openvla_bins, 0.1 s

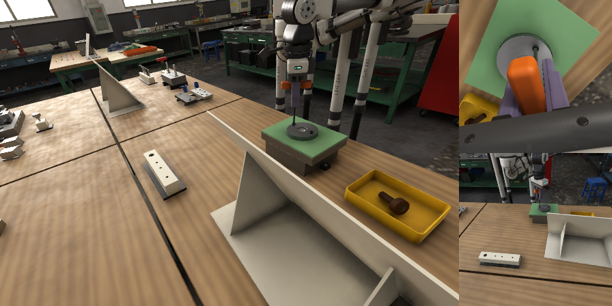R 189 -150 637, 12 82 56, 19 -57 80, 17. Base. Camera 429, -11 -82 -56

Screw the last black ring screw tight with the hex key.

128 129 129 128 128 128 0 128 128 128
